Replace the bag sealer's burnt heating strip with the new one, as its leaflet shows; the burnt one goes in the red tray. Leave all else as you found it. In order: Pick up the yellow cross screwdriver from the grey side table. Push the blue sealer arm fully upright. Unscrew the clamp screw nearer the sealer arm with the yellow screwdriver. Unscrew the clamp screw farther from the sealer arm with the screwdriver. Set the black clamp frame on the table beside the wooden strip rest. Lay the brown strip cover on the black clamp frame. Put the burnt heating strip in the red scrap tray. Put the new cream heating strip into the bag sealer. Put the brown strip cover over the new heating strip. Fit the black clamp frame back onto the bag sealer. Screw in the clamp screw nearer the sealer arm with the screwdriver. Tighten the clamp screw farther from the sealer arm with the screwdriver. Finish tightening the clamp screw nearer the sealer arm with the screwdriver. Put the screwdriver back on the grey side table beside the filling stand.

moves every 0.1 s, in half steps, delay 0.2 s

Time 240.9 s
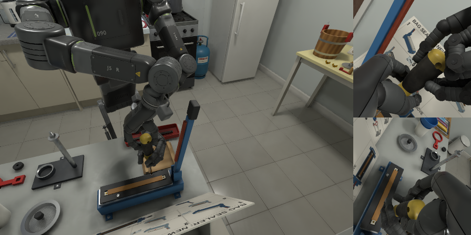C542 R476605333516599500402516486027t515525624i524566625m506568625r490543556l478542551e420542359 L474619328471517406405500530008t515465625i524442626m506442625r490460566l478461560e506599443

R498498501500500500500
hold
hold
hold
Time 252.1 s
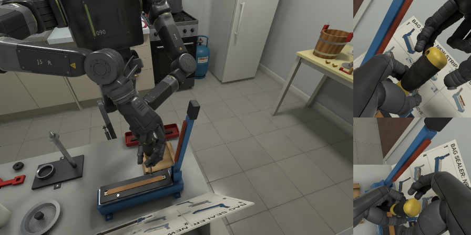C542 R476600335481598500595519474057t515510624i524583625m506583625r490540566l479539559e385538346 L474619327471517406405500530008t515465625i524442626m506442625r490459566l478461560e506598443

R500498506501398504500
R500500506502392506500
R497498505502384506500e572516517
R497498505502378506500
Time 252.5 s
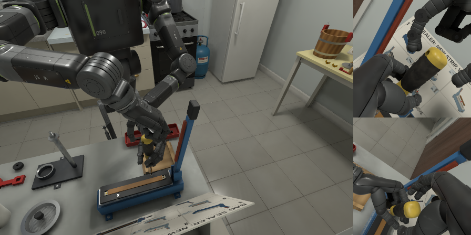C542 R476600334483598487585521549057t515510624i524583625m506583625r490540566l479539559e392543347 L474619327471517406405500530008t515465625i524442626m506442625r490459566l478461560e506598443

R497498505504378505500
R497500505502378506500e599490536
R497496503502378506500
R499494503499412504500
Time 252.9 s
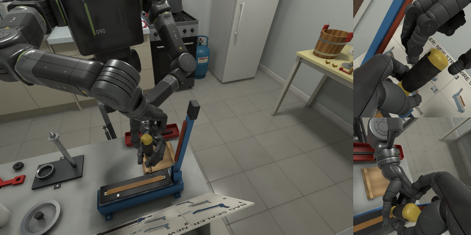C542 R476600335496598479519521596057t515510624i524583625m506583625r490540566l479539559e409544353 L474619327471517406405500530008t515465625i524442626m506442625r490459566l478461560e505598443

R499496504499456504500
Lr501500500
R496498499
hold
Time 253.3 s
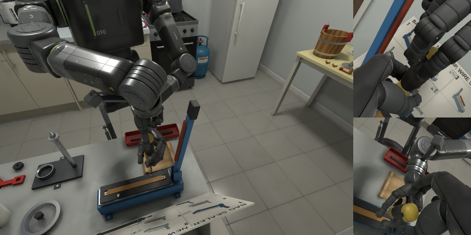C542 R477600335502598479480521596057t515510624i524583625m506583625r490540566l479539559e418542358 L474619328471517406405500530008t515465625i524442626m506442625r490459566l478461560e506598443

hold
R501504497503496501500t500502500i500498500
R505508494503494503500t500506500i500494500m500496500
R503514497503494503500
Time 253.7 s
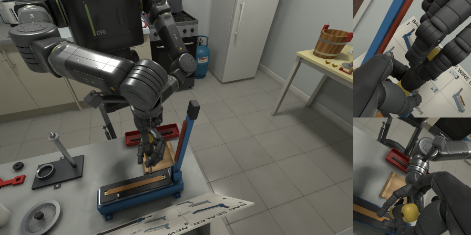C542 R477600335502598479480521596057t515510624i524583625m506583625r490540566l479539559e419542358 L474619327471517406405500530008t515465625i524442626m506442625r491459566l478461560e506598443

R501516502501498502500t500505500i500495500m500496500
R499516503500502500500t500504500i500495500m500496500
R499512503t500504500m500496500
R496506501500502500500i500496500m500496500
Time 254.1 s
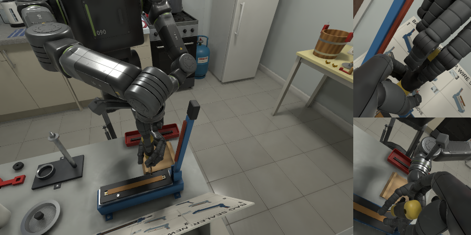C542 R477603334501598481476519595046t515516624i524577625m506578625r490540566l479539559e423545361 L474619328471517406405500530008t515465625i524442626m506442625r491459566l478461560e506598443

R497502503500502500500t500503500i500496500m500496500
Rt500503500i500496500m500496500
R499498504500502500500t500503500i500496500m500496500
R499498503t500504500i500496500m500496500
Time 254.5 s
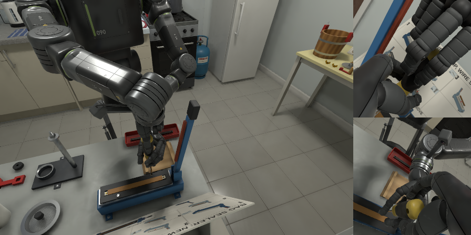C542 R477605334500598481478519596036t515521624i524570625m506573625r490540566l479539559e423545361 L474619328471517406405500530008t515465625i524442626m506442625r491459566l478461560e506598443

R499498503498510501500i500496500m500496500
R497498503497550497500t500504500i500501500
R496498501496594495500t500499500m500496501e410500449
R492500501498620492500
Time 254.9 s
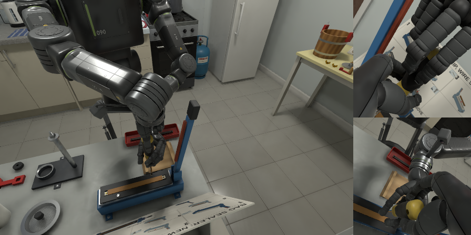C542 R477605334499598480484519597030t515523624i524568625m506568625r490540566l479539559e420546359 L474619328471517406405500530008t515465625i524442626m506442625r491459566l478461560e506598443

R494502500498626492500t500501500i499499500m500501500
R496504501498624492500t501510498i499496499m500499498r500500499l500500499e388498464
R500502500498622492500t501518496i499492498m500495497r500500497l501500497
R501502502500614494500t502520495i499490498m500492497
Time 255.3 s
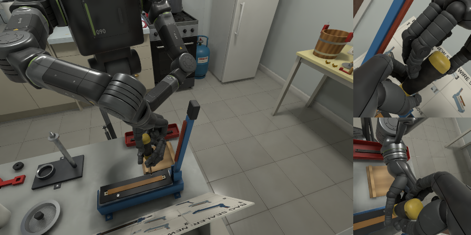C542 R476606333488598483559521578030t515523624i524569625m506567625r490540566l479539559e398546349 L474619327471517406405500530008t515465625i524442626m506442625r491459566l478461560e506598443

R501500502499606496500r500500497l501501497
R500500500499602496500m500491497r500500497l501501498e465466494
R500502500499596496500l500501498
R500502500499594496500r500500497l500500498
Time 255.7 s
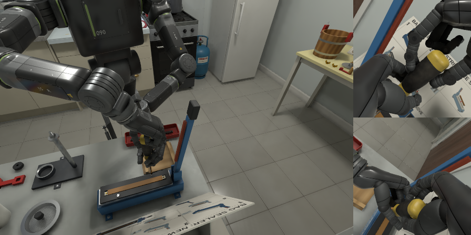C542 R476606333481598496598519506025t515527624i524568625m506566624r490540562l479540555e387541347 L474619328471517406404500530008t515465625i524442626m506442625r491459566l478461560e506598443

R501502502499596498500l500500498
R498500501499598498500r500501497l500501498
R498500501499604498500
R498502501499614498500
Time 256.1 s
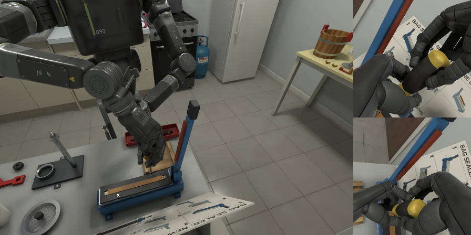C542 R476606333485599507582517445024t515527624i524567625m506566624r490540559l479540553e386536347 L474619328471517406405500530008t515465625i524442626m506442625r491459566l478461560e505598443

R498500501497622499500r500501498l500501499
R497500503497626499500e572506515
R497500503497626499500
R497500503499626498500i499491497r500501499l500500499e579510525
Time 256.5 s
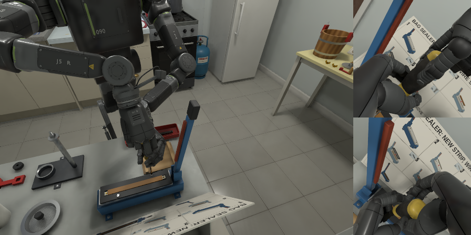C542 R476606333495599514527515405024t515527624i524567625m506566624r490542557l478541552e396536348 L474619327471517406405500530008t515465625i524442626m506442625r491459566l478461560e505598443

R495500506499626498500
R495500506500626500500
R496500508500628500500
R498500507501628497500e563526535 Lr499500500
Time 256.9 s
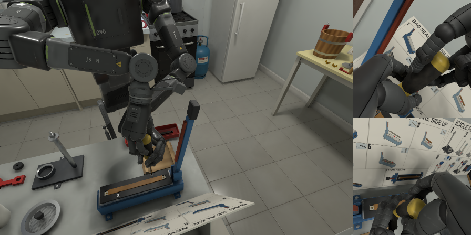C542 R476606333511599510437515424024t515527624i524567625m506566624r490543556l478542551e410539353 L474619328471517406404500530008t515465625i524442626m506442625r491459566l478461560e506598443

R498500507499612498500
R498500507500568500500
hold
hold
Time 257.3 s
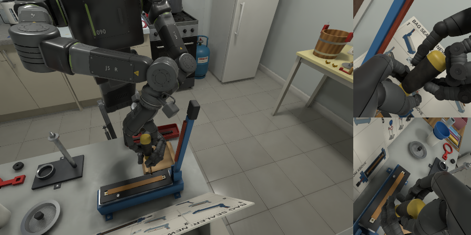C542 R476606333516599500403516482024t515527624i524567625m506566624r490543556l478542551e420544359 L474619328471517406405500530008t515465625i524442626m506442625r490460566l478461560e506598443

hold
R499500503502498499500t502511497i499494498m500495498
R499500503500494500500t500503500i500499500m500499500
R499500503500484500500t500499500i500501500m500501500 Lr501500500
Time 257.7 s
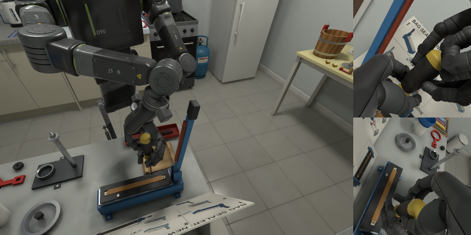C542 R476606333516599500402516486024t515527624i524567625m506566624r490543556l478542551e420544359 L474619328471517406405500530008t515465625i524442626m506442625r490460566l478461560e506598443

R498498501500470500500t500499500i500501500m500502500
R500496500501436502500t500498500i500502500m500502500
R500490500501402504500t500498500i500503500m500503500e461476477
R501484502501382504500t500493500i500507500m500507500r500499502l500499501e445464471
